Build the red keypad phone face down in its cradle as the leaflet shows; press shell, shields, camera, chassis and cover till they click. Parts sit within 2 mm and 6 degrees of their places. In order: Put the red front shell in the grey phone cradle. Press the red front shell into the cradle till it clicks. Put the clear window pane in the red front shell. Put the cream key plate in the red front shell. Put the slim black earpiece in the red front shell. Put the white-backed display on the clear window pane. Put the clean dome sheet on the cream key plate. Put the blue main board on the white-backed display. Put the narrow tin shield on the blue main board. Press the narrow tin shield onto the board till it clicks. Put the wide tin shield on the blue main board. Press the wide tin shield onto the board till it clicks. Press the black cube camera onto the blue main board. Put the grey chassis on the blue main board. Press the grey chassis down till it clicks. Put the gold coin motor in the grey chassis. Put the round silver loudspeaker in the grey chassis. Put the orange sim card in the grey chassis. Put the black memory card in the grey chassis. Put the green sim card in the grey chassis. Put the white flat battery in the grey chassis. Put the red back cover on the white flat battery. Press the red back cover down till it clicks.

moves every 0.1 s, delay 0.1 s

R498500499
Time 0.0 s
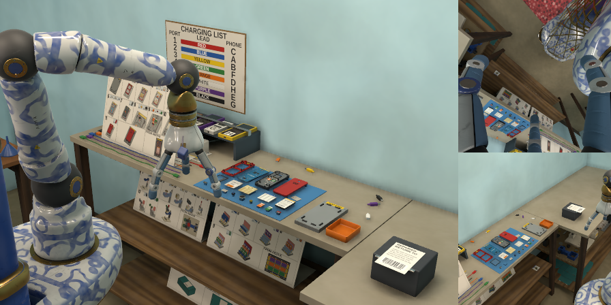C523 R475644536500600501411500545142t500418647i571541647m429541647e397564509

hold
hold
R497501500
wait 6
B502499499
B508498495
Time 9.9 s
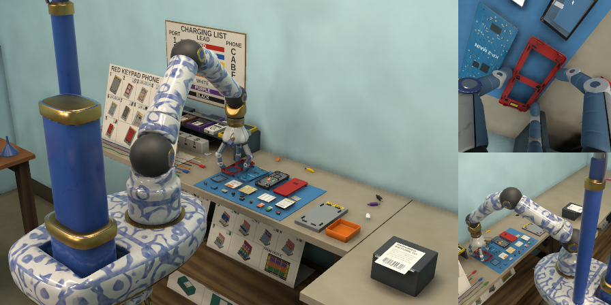C523 R504704701499600501425499566073t500454646i537522646m463523646e469594640

R518488473
R527493461
R532496454
R534499451e519493485
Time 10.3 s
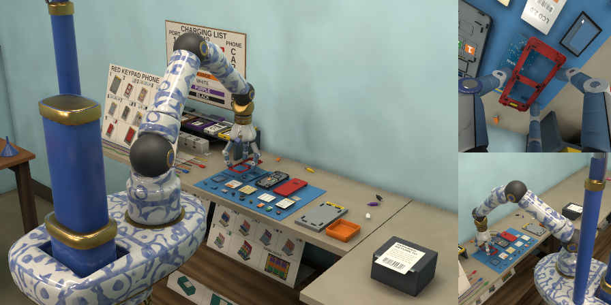C523 R513700688499600502425499566073t500454647i537522646m462522646e474587632

R535500448e520495485
R534501448e523497484
R535500449499500500500e524499484
R535500450e524501485
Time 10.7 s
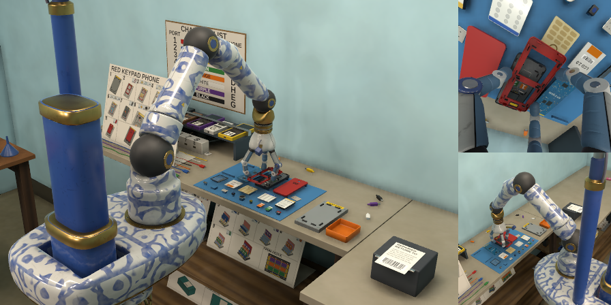C523 R530700666499600502425499566073t500454647i537522646m462522646e483583623

R535500449e525502484
R535501449e525504484
R534501449e525506484
R534501449e525508483
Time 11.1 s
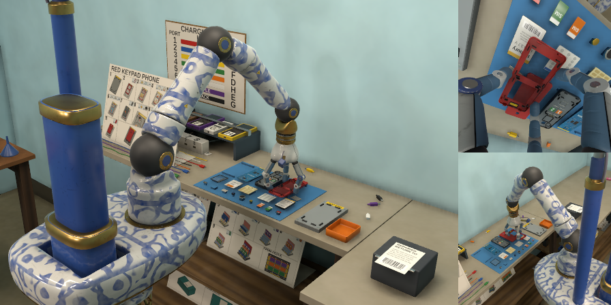C523 R546700644499600501425499566073t500454647i537522646m462522646e492583614

R534500450500500501500e525510484
R532501454e524511485
R525503464
R518505473499500499500
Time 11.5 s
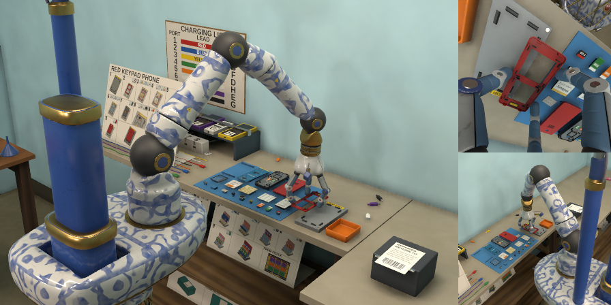C523 R561701624498600501425498566073t500454647i537522646m462522646e502585606

R508504486
R502503495
R500502499
hold
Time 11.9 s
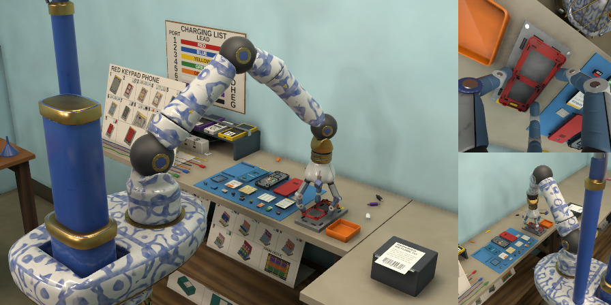C523 R565702619499600500425499566073t500454647i537522646m462522646e504587605

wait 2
R499500499
hold
R500503500501500499500
R501505500
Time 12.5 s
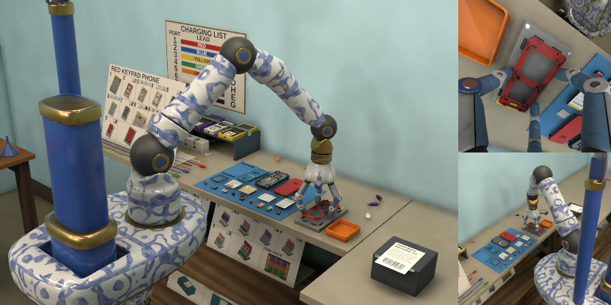C523 R565703619500600501425499566073t500454647i537522646m462522646e504587605

R501505500
R501504500
R500502500
hold
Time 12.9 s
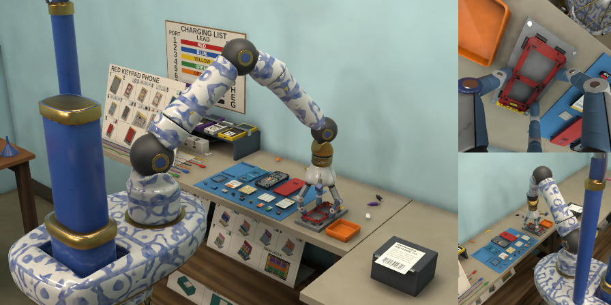C523 R566704619500600501425499566073t500454647i537522646m462522646e505588605

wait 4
Ri500497500
hold
hold
R499500500500500499500
R498501500
hold
hold
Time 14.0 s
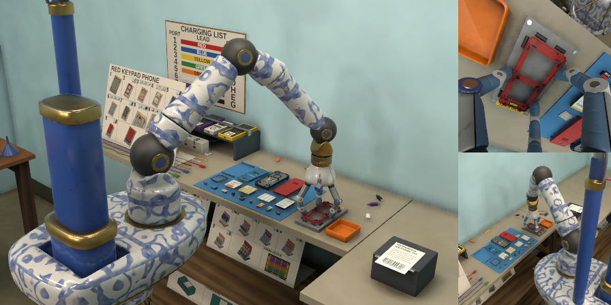C523 R565705619501600501425500566073t500453647i537522646m462522646e505588605

hold
hold
R500500498501500500500
hold
hold
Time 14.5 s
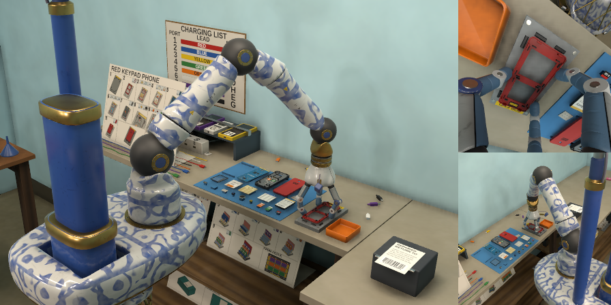C523 R566705619500600502425499566073t500454647i537522646m462522646e505588605

hold
Rt500503500i500498500m501498500
Rt500499500i499500500m500500501
Ri501501500m499500500
Rt500498500i502501501m498501500
Rt500498500i503501501m497501500
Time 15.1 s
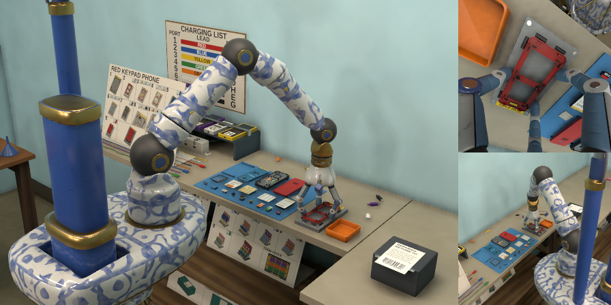C523 R566705619500600502425499566074t500452647i537523646m462523647e505588605

Rt500497500i504501500m496501500
Rt500498500i505502500m496501500
Rt500499500i505502500m496501500
Rt500501500i504501500m496501500
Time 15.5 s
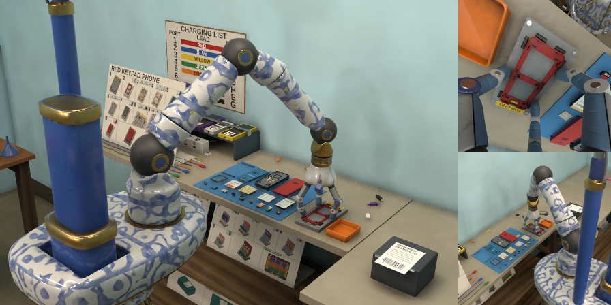C523 R566705619500600502425499566079t500450647i539525646m461524647e505588604

Ri503501500m496501500
Rm496500500
Rm499500500
R499499500m501499500
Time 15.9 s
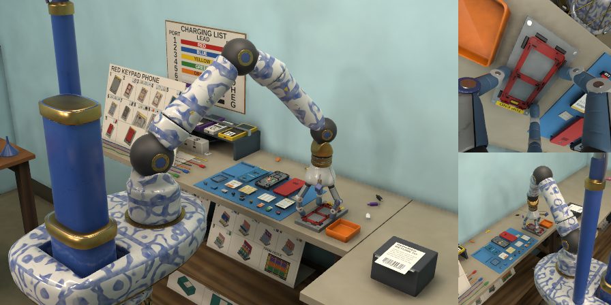C523 R566705619500600502425499566083t500450647i542525646m457525647e505588605

R499497500
R499496499m501500500
R499496499i500499500
R499496499
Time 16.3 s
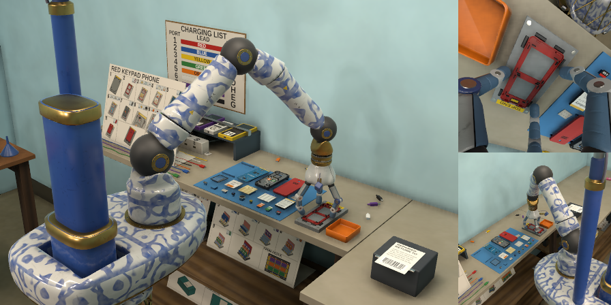C523 R566703619500600502425499566083t500450647i543526646m458525647e504587604

Rm499500500
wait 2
R500501499t500506500i495497500m505497499
R500502498499500499500t500511494i490494494m510494493
R500502498t500512491i490494492m511494492
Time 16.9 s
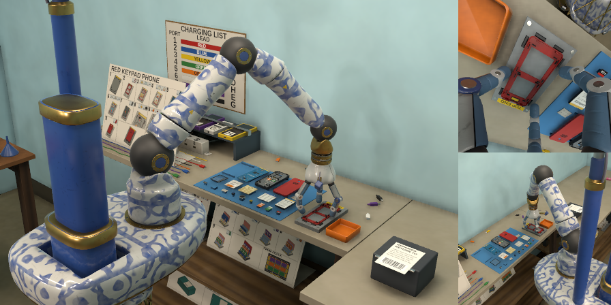C523 R566703619501600502425499566077t500454647i541524646m460523646e504587605

R499502498t500511488i490494488m510494488
R500503498499500500500t500510493i497498499m503499499
R500504498t500511498i489493497m511494497
R499504498499500499500t500497502i497498496m502499497
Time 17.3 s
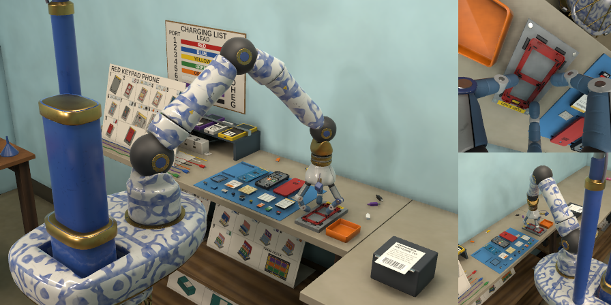C523 R566704619501600500425501566051t500469635i530517638m470517637e504588605

R499504498t500496500i499500495m501499495
R499503499t500496497i502501497m498501497
R500503499t500503496
R499502499t500505499i492495496m508495496
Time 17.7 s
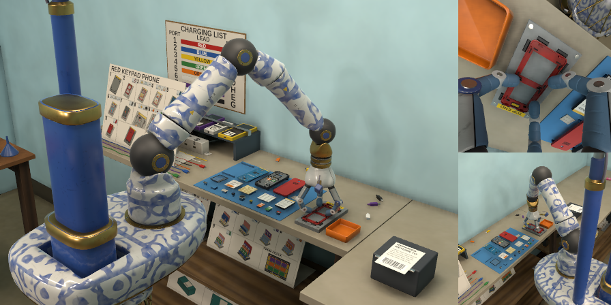C523 R566706618502600499425502566047t500467634i527515633m474515633e505588606

R499502499t500499501i499500500m501500500
R499502499t500501499i497498499m503498499
R499503499t500500498i503502501m496502501
R499504499
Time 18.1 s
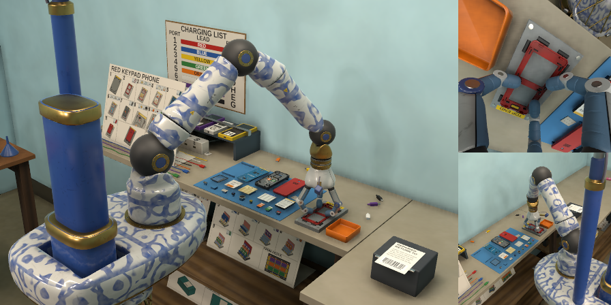C523 R566707618502600499425502566040t500469633i523513632m477513632e505589606

R499506499
R499507500t500500501
R499508500t500499502i501501501
R499509500i502501501m499501501
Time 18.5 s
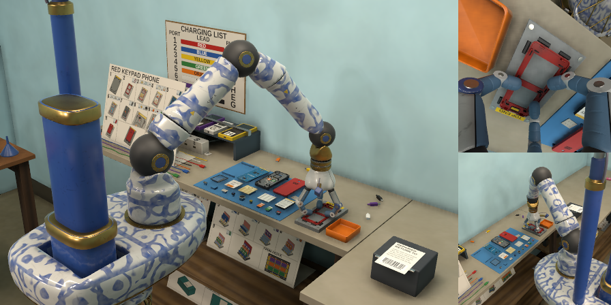C523 R566708618502600499425502566042t500471631i525515631m475515631e506589606

R499510500t500499503
Ri502501502m499501502
R498509500t500498504
Ri502501503m499501503
Rt500498505m498501503
Ri503501503
Ri503501503m498501503
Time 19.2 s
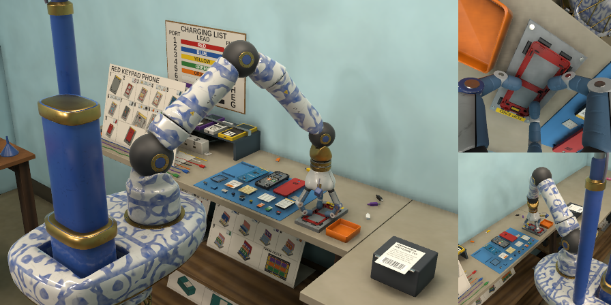C523 R566708618503600499425503566042t500471631i525515632m475515632e506589606

R498509500t500497505i503501503
R498505500
R498500501t500493506i506503504m495502503
R496493502t500491507i509504506m492504505
R493488504t500490506i508504505
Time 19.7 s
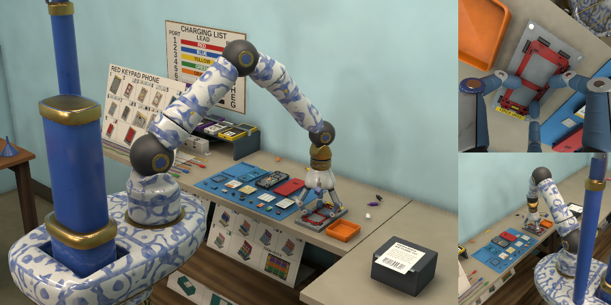C523 R566706619502600499425502566052t500466637i530517636m471516635e505588606

R482489513500497501500t500496501i502502501m498501501
R470493524500494501500t500502498i498499498m501500499
R459497533500492500500t500504497i497499497m502499498e479491518
R452499538501491501500e475492520
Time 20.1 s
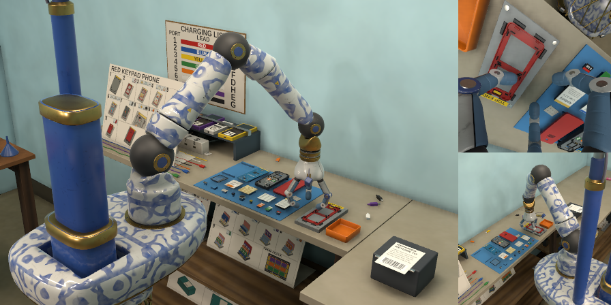C523 R554703628502600499420502560055t500465637i531518636m469518636e496583609

R449499541501491501500i499500499e476494519
R449499541500491501500
R449499541500491501500
R449500541500491501500
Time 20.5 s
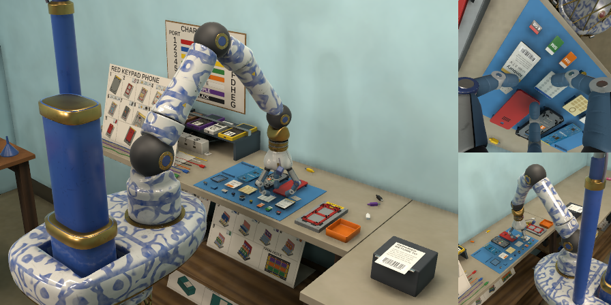C523 R531702646501600500413501549053t500466636i530517635m470517636e484579615

R449500540500491501500
R450499541501491501500
R450499541501491501500
R450500540500491501500e478507520
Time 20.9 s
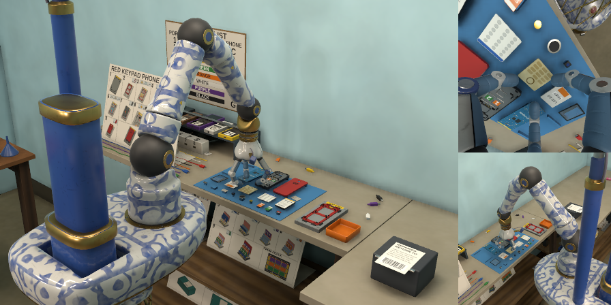C523 R509702664500600500407500536053t500466636i530518635m470517636e473578621

R453500537500491501500e479509520
R458500533501492501500e484509517
R472500522501495501500
R485500511
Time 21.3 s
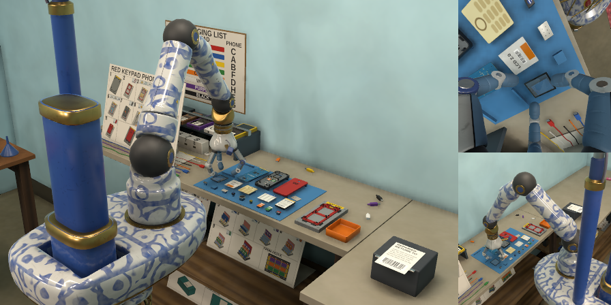C523 R491702678500600500403500525053t500466636i530518635m470517636e465580627

R494500504
hold
hold
hold
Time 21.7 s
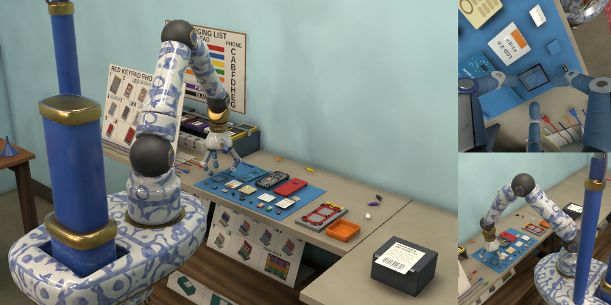C523 R489702679499600500403499525053t500466636i530518635m470517636e464580628

hold
hold
R500500499
hold
R500500499
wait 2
R500504499
R500508498
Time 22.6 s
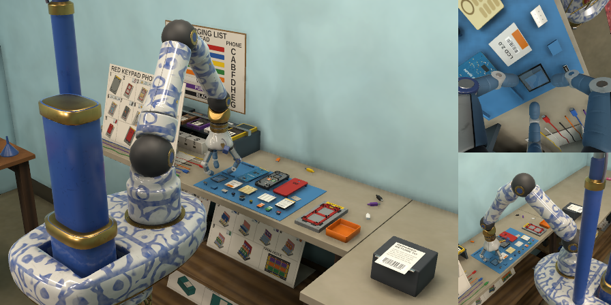C523 R490702679499600501403499525053t500466636i530518635m470517636e465580628

R500511498
R499512498
R499511499
R499508499
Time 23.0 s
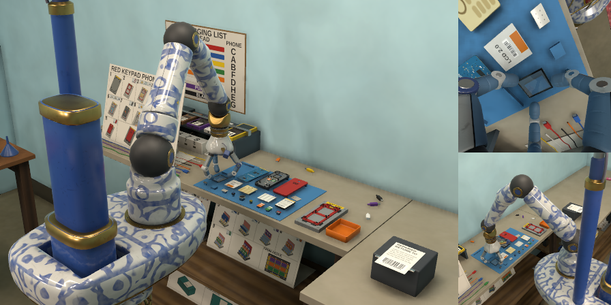C523 R490707679499600500403499525053t500466636i530518635m470517636e466583630

R500505499
R500503499
hold
hold
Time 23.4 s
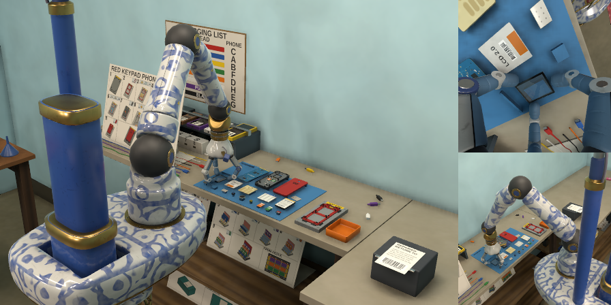C523 R490709679499600500403499525053t500466636i530518635m470517636e467584631

R499500499
hold
Rt500501498i497498497m503499497
Rt500504497i495497497m505498497
Rm504498498
Rt500503498i496498499m504498499
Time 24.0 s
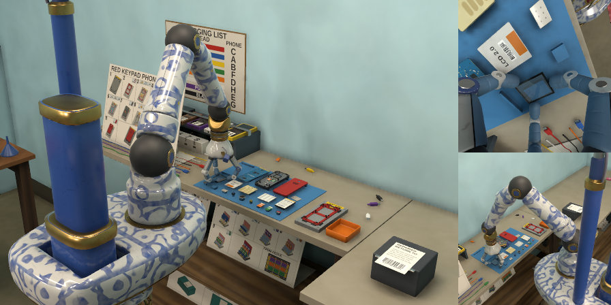C523 R490709679499600501403499525046t500469633i526515633m474516633e466583631

Rt500502499i497498500m503498499
Rt500498502i499499500m502498499
Rt500499502i498499499m502498499
hold
Rt500502498i498499499
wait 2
R500496499t500501500
R500491499i498498499
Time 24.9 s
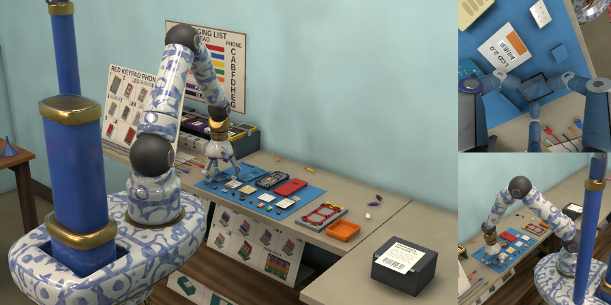C523 R490709679499600500403499525042t500469632i524514632m475514632e466583631

R504487496
R510486491
R523489482500499500500
R535494473
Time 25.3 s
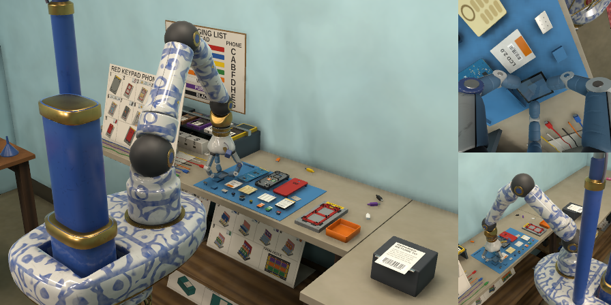C523 R494704676499600501403499525042t500469633i524513632m475514632e468580626

R544497467500499500500e524500490
R547499465e525502490
R548500464500499500500e528504490
R549501463
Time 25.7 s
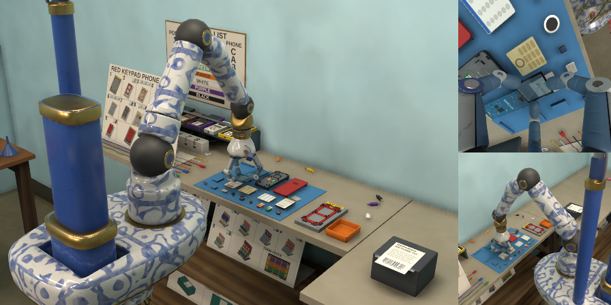C523 R514702662499600501403499524042t500469633i524513632m475514632e479579619

R548501464
R548501464500499499500
R548500464
R547500464
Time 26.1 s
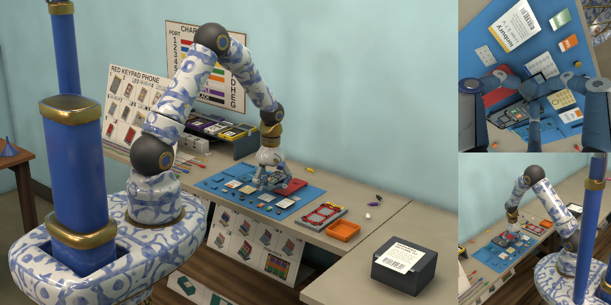C523 R536703647499600501402499522042t500469633i524513632m475514632e491581612

R548501464500499500500e528515490
R548501464
R546501465500499499500
R543501467
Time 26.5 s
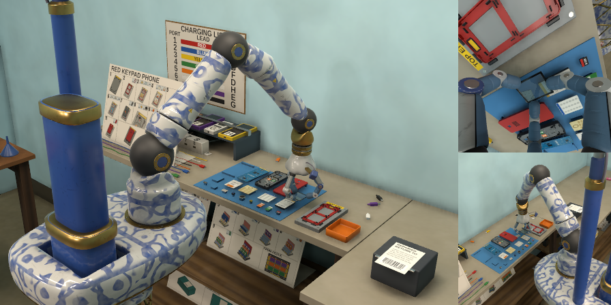C523 R558703632499600501402498521042t500469633i524513632m475514632e503586606

R534503474
R523505482
R512504490
R504503496
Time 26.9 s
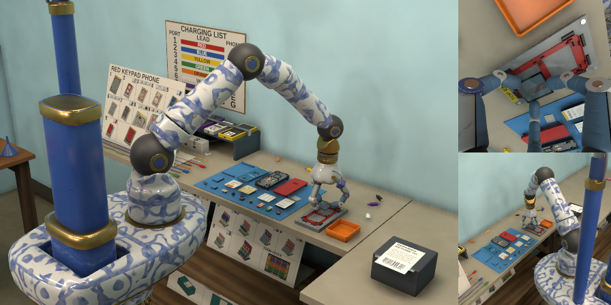C523 R572704622499600501402499521042t500469633i524513632m475514632e510591601

hold
hold
hold
hold
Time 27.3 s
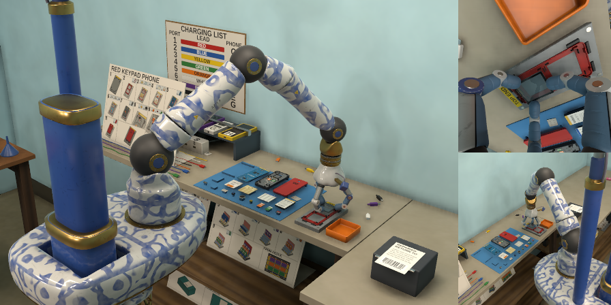C523 R572705622500600501402500521042t500469633i524513632m475514632e510592601

R499500499500499500500
R498502499i499500500m501498500
R498505499500500498500
R498505499t500500499m501499500
R498503499500501498500
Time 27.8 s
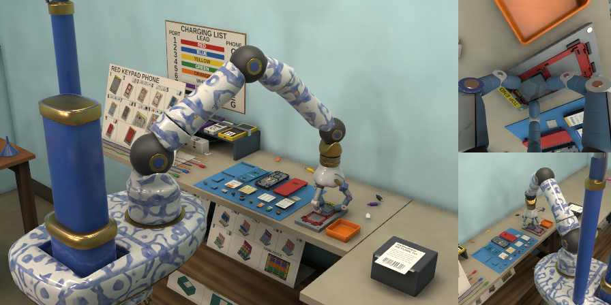C523 R572706622501600501402501520042t500469633i524513632m475514633e510592602

R499502499i500499500
R499501500
hold
R499500499i498500500m502499499
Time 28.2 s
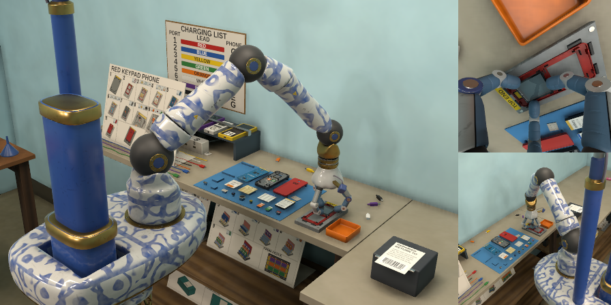C523 R572707622502600501402502521042t500469632i524513632m475514633e510591602

hold
R499500499500500501500
R499500499500500502500
R499500499500500502500i499500499
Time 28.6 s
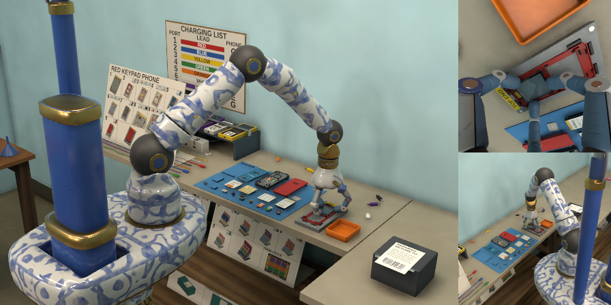C523 R572707622501600501402501521042t500469632i524513633m476514633e510592602

hold
R499500500
hold
hold
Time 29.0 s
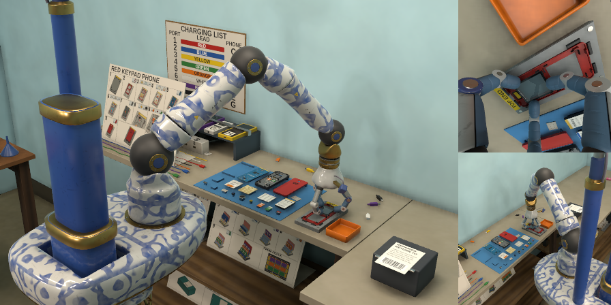C523 R572707622500600501402500521042t500469632i524513632m476514632e511592602

hold
R499499499m501500500
R499498499i499500500m500499500
R499498499t500499501i501501500m499500500
Rt500498503i502501500m498501500
R499499499i503501500m497502500
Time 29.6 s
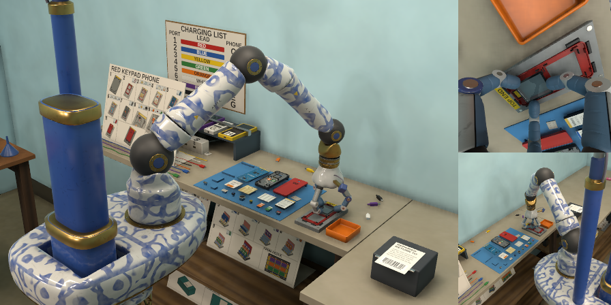C523 R572706622500600501402500521043t500468633i524514632m475514633e510592602

R499498499t500498502i504502501m496503501
R499497499t500500499i504503502m497502502
R500497499t500500499m498502502
hold
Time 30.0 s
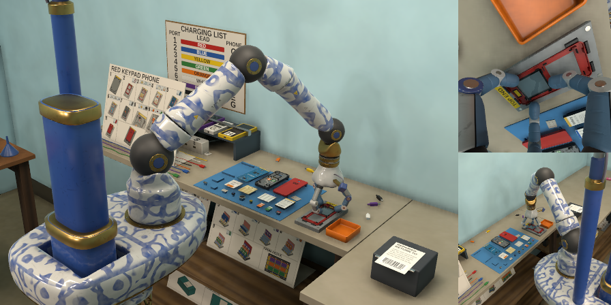C523 R571706622500600501402500521050t500466635i528516634m471516634e510591602

R499499500
hold
R499500499
Rt500500501
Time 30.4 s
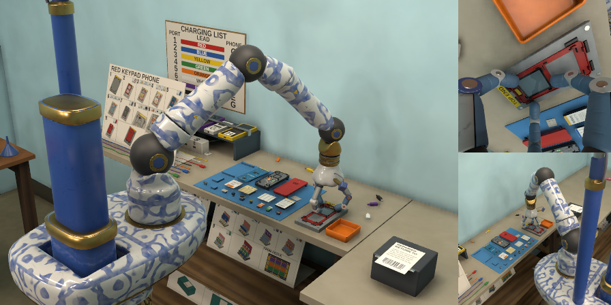C523 R572705622500600501402500521051t500467634i529517634m471517635e510591602

hold
R499498499
R499495499
R498493500t500499501i501501503m498501502
R495492502
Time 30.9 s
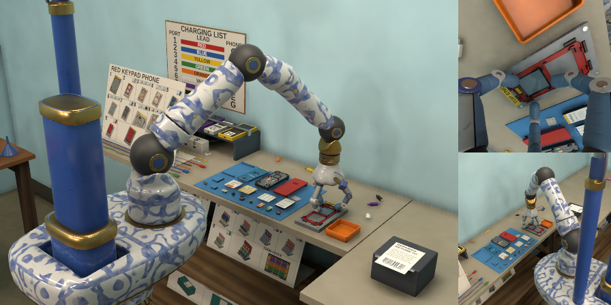C523 R571703622500600501402500521052t500466635i530517635m470517635e509590601

R486494508i501501502
R472497517t500499500e486494514
R460498525e480490518
R452498531t500499501e477489518
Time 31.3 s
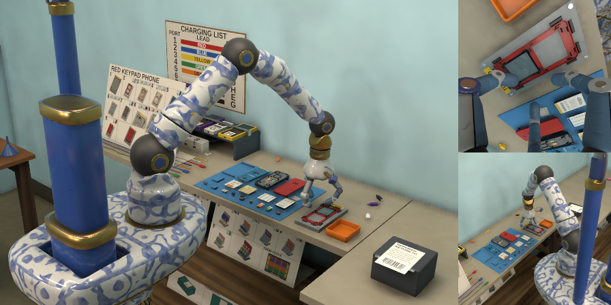C523 R560702629500600501402500521055t500465636i531518637m469518637e502585605

R448499533e476489518
R446499534e475491518
R447499534e475493518
R446500534501501501500e475495518
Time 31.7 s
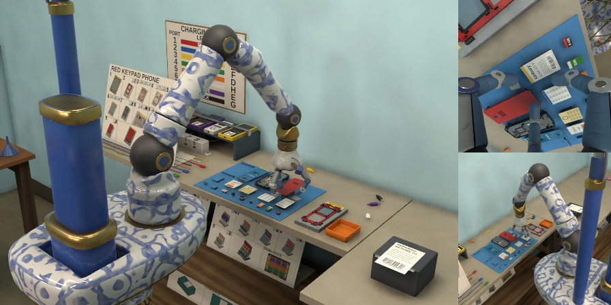C523 R537701644500600501402500521055t500464637i531518637m469518637e489579611

R448499533
R454499529
R465500521
R479500513
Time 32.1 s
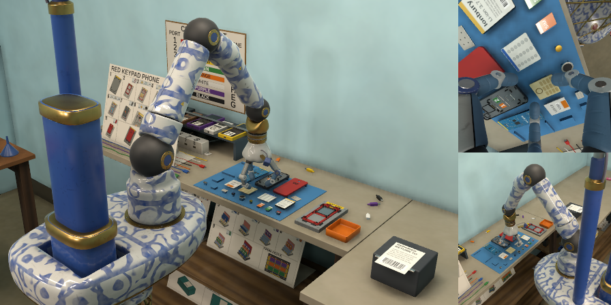C523 R517701656500600501402500522055t500464637i531518637m469518637e479577616

R490500506
hold
hold
hold
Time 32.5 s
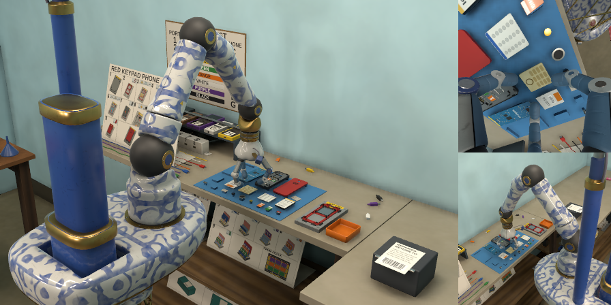C523 R514701658499600501402499522055t500464637i531518637m469518637e478576617

R500504499
R499509500
R499512500
R498512500
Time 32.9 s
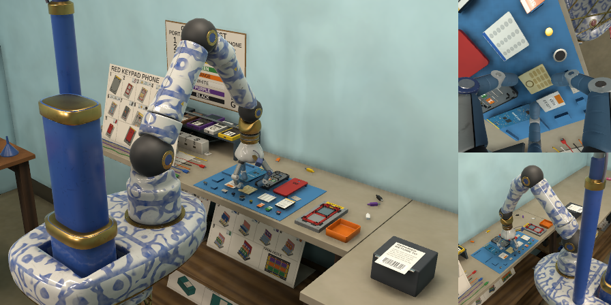C523 R514705658499600501402499522055t500464637i531518637m469518637e479578619

R499510499
R499509499
R499506499
R499503499
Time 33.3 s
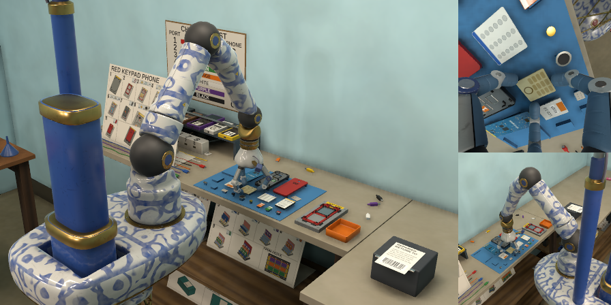C523 R514708658499600501402499522055t500464637i531518637m469518637e481580620

hold
hold
Rt500502498i498498497m503498497
Rt500505496i496497496m505497496
